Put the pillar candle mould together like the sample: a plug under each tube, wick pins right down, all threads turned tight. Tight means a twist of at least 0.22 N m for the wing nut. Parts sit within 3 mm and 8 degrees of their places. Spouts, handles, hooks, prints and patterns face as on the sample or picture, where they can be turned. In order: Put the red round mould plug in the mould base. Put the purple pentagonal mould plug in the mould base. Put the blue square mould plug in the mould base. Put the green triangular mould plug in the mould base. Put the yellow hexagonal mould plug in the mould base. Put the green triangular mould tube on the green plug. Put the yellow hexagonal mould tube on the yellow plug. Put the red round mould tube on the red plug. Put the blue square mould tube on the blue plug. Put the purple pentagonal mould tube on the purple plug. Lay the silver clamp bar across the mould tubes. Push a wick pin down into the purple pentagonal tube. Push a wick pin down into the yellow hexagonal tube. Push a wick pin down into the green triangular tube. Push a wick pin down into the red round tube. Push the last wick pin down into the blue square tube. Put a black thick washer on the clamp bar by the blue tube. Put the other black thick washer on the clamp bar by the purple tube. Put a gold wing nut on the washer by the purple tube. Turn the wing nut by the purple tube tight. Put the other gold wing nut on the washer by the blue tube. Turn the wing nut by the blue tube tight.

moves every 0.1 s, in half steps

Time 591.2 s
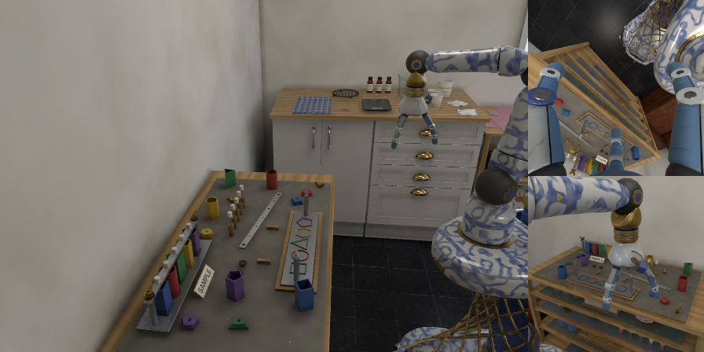C527 R615633580500600500517500401142t500418647i571541647m429541647e686570540

hold
R500494500
R500482500e500482500
R500464500e500464500
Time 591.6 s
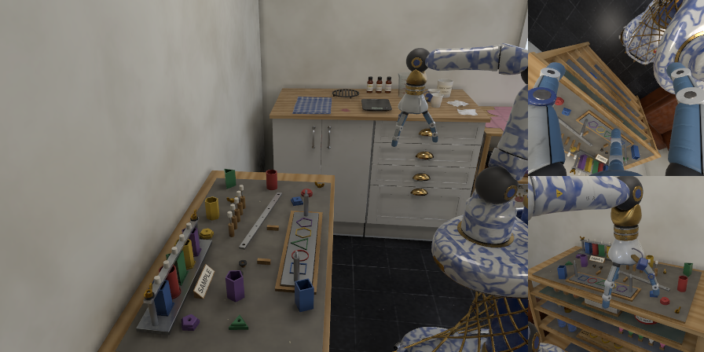C527 R615630580500600500517499401142t500418647i571541647m429541647e686569540

R500452500e500454500
R500448500e500456500
R500450500e500456500
R500456500e500456500
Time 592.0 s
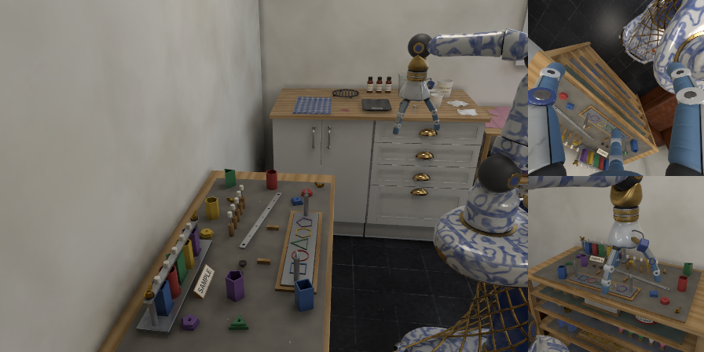C527 R615619580500600500517500401142t500418647i571541647m429541647e686560540

R500460500e500456500
R500468500e500456500
R500484500e500472500
hold
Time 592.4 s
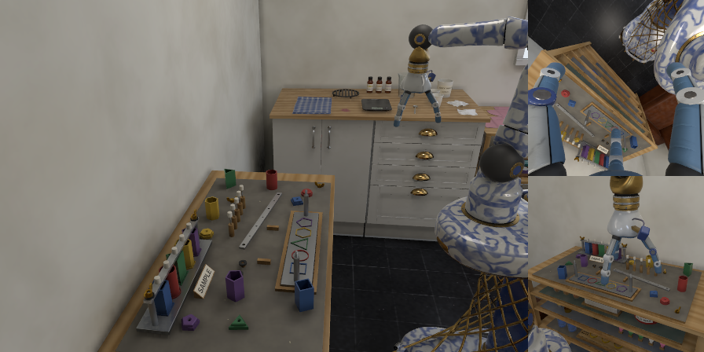C527 R615614580500600500517499401142t500418647i571541647m429541647e686551540

hold
hold
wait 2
B503502498
B509505494
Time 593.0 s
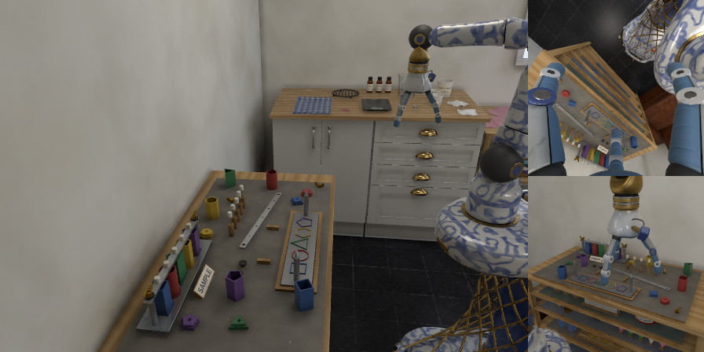C527 R615614580500600500517499401142t500418647i571541647m429541647e686552540

B517509489
B524513485
B530517480
B535520476
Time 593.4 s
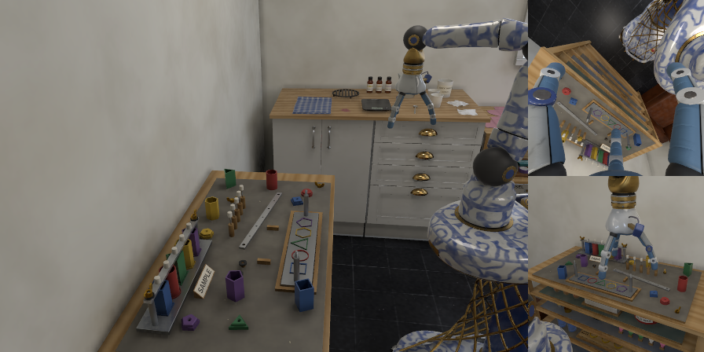C527 R609614576500600499513499401142t500418647i571541647m429541647e678552533

B541522473
B545524471
R498500501 B549526468
B550527467
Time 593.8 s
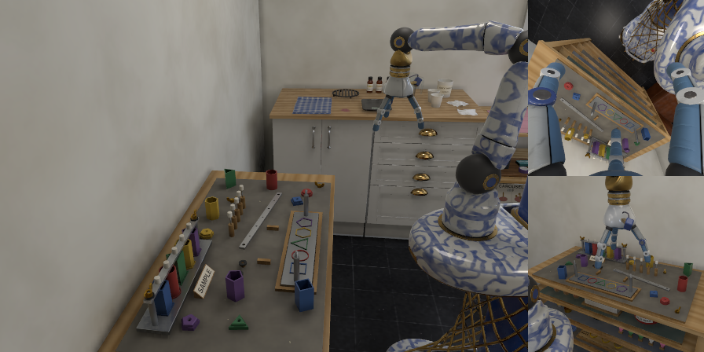C527 R598614570500600499505499400142t500418647i571541647m429541647e661552521

B551528466
B552528466
B551527467
B549526469
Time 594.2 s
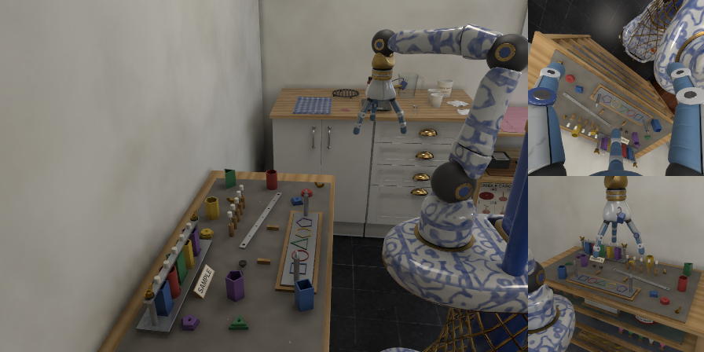C527 R581614562500600500494500400142t500418647i571541647m429541647e641552508

B545524470
B541522473
B536520476
B530517480
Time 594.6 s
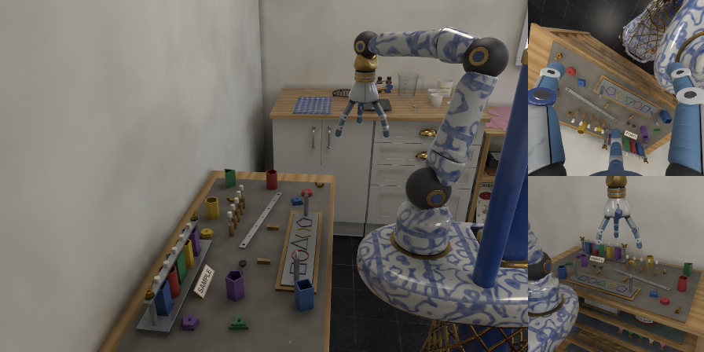C527 R568614558500600499486500401142t500418647i571541647m429541647e623552499

B524513484
B517509489
B510506494
hold
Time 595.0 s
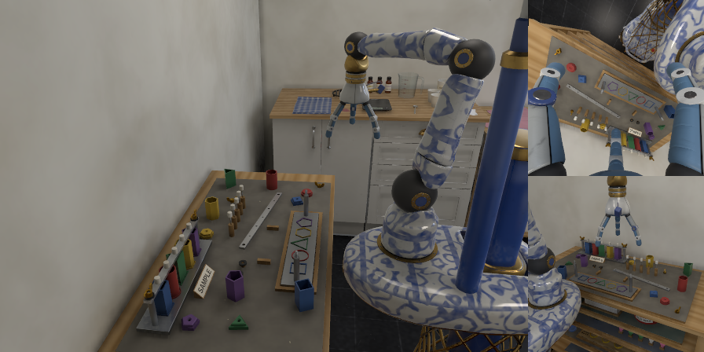C527 R562614557500600499483500402142t500418647i571541647m429541647e615552495

hold
hold
hold
hold
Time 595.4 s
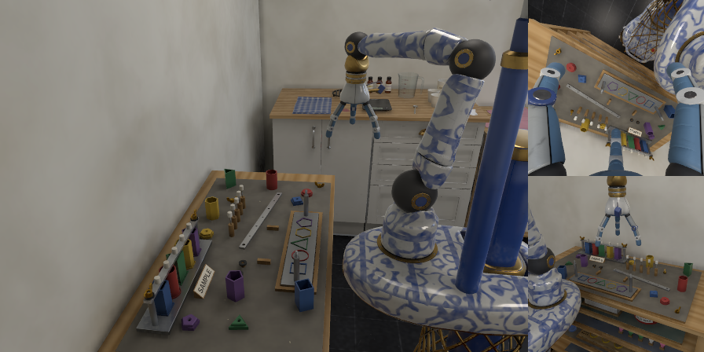C527 R562614557500600499483499402142t500418647i571541647m429541647e615552495

hold
R492516513t500502500i499499500m501499500
R481536529t500507500i494497500m506497500
R467556545t500512500i490494500m510494500
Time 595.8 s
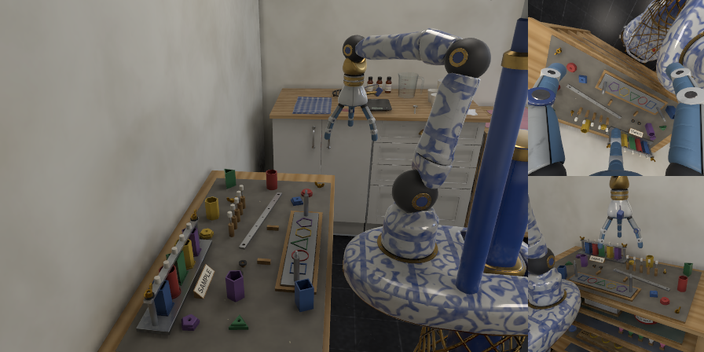C527 R561616558500600499483499402142t500420647i570540647m430540647e610550496

R461568554t500511500i490495500m510495500
R461572557t500508499i491495499m509495499
R458572561t500506500i491495500m509495500e298510498
R456574565504500499500t500505500i491494500m509494500e326532523
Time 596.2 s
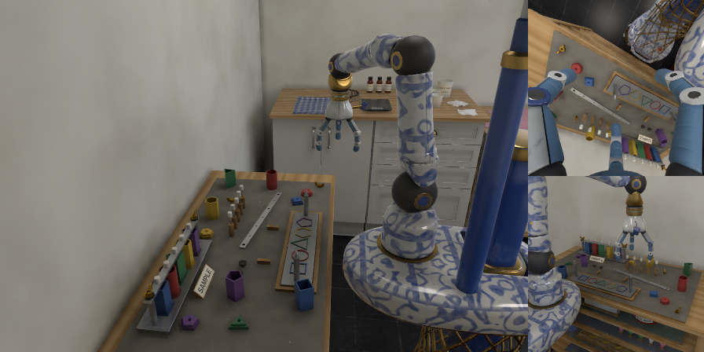C527 R551632571500600499483499402114t500434647i556532647m444532647e576549497

R463580567t500506500i490494500m510494500
R462580566t500507500i490494500m510494500e416540562
R459580562t500508500i490494500m510494500e448538570
R458578561t500508500i490494500m510494500e463538572
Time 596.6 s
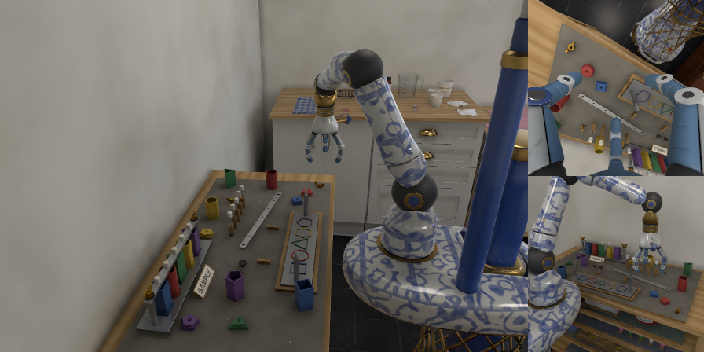C527 R544647583501600499483499402094t500441647i545526647m455526647e555558510

R457578562502498503500t500508500i490494500m510494500e465544571
R458578561t500508500i496498500m504498500e469548570
R461582557t500508500i495497500m505498500e474550567
R469586547503500501500t500511500m503498500e484548563
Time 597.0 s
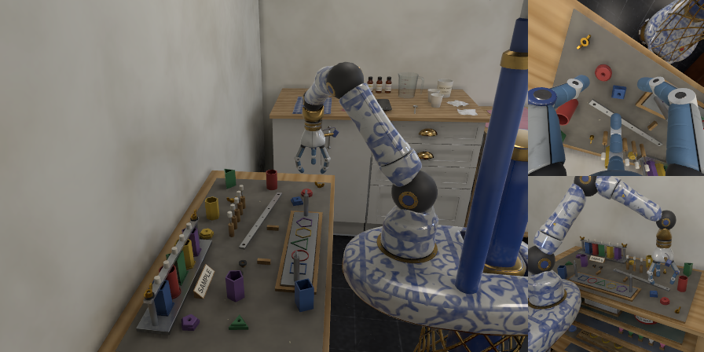C527 R535666597501600499483499401071t500452647i536521647m464521647e547569525

R477586534t500503500i494497499m506496499e490542554
R488570518t500513497i481489494m519489494
R494550506t500504500i500501500m500501500
R498526501i505503501m495503501
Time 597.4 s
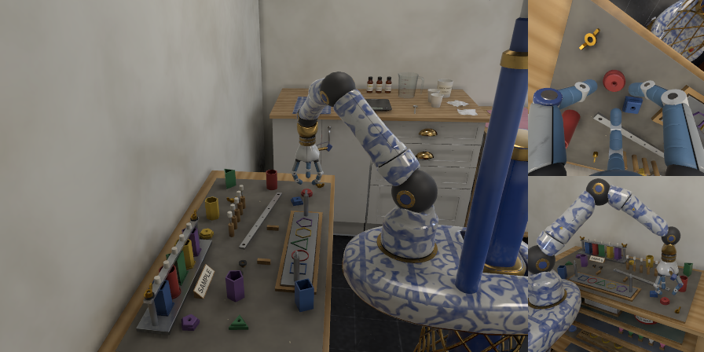C527 R532681601501600500483500401045t500464645i524514644m476514644e545576533

hold
hold
hold
R498514501i500499500m500500501e513502513
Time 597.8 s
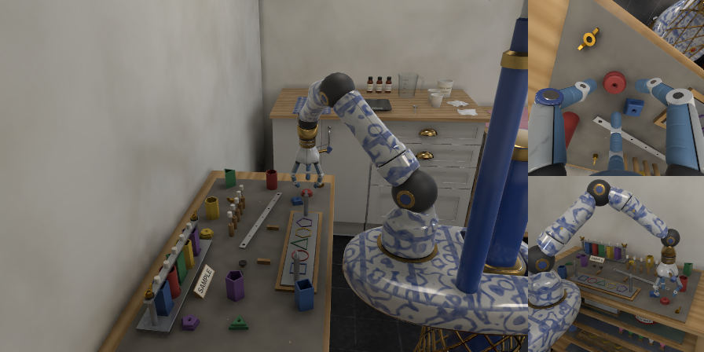C527 R531682601500600500483500401060t500462647i533519646m467519646e545576534

R498532504t500504499i495497499m505497499e515508523
R501540504499500503500t500502500i499499500m502499500
R499540503t500504499i496498499m505497499
R500534500t500499500i501501500m499501500
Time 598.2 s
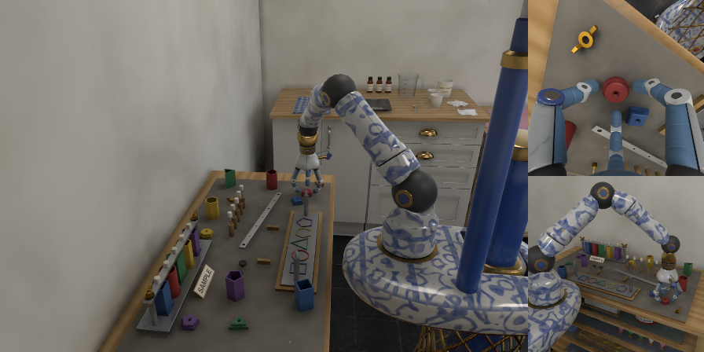C527 R531690602500600500484500401054t500464646i531517646m470517646e547579538

R500524500t500499500
Ri502501501
R500502500
hold
Rt500504500i496498500m503498500
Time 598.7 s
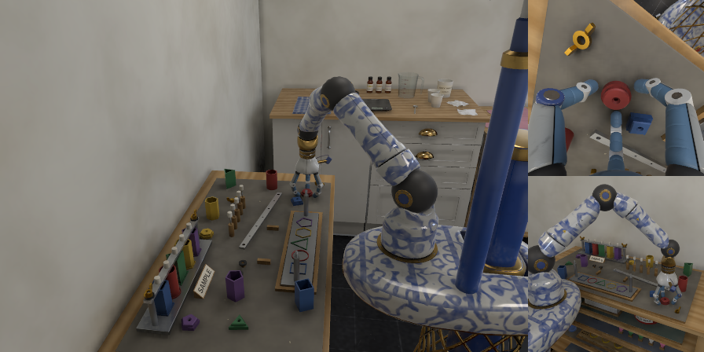C527 R531693602499600500484500401057t500464646i532518647m469518646e546580539

hold
Rt500504500i496498500m503498500
Rt500504500i496498500m503498500
Rt500504500i496498500m503498500
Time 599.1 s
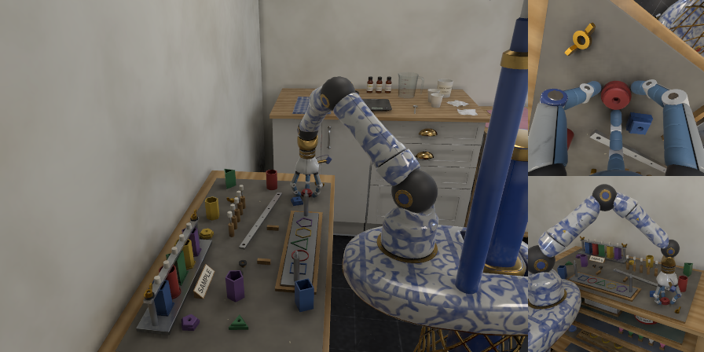C527 R531693602499600500484500401048t500469646i527516647m472516646e546580539

Rt500504500i496497500m503498500
Rt500504500i496497500m503498500
Rt500499500i500499500m503498500
Rt500499500i499499499m499500500
Rt500504499i494496498m504497499
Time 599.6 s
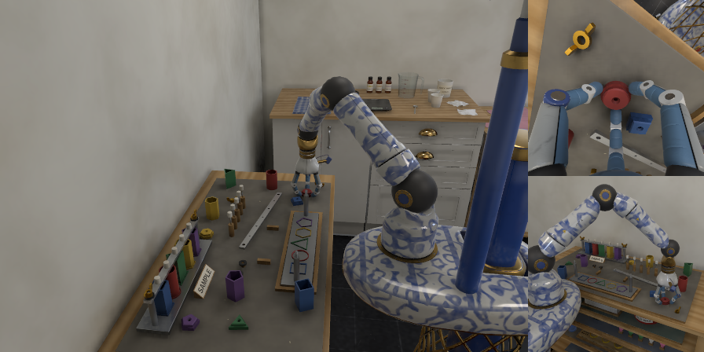C527 R531693602499600500484500401042t500470646i525514647m475514646e546580539

Rt500510497i488493495m510494496
Rt500512496i485492494m514492494
R500486500
R500462500m513493495
